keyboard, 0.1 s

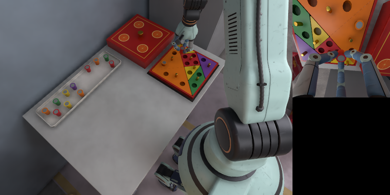R 168 636 610, -1 100 0, -48 0 88, 19, tips 0 -18 145, 15 8 145, -15 8 145. Base. Camera 1514, -1 88 47, 100 1 0

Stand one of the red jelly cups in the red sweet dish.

> d20 f7 w5 q1 x14
